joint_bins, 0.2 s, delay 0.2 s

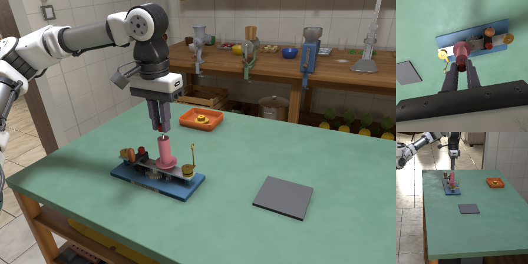R joints -33 111 67 116 61 100 101, 571 -199 163, 1 0 -100, 18 98 0, 17. Torso joints 567. Base. Camera 51 -495 458, 82 33 -47, 34 -94 -6

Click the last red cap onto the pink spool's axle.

128 128 128 128 128 128 128 0 128 128 128 128
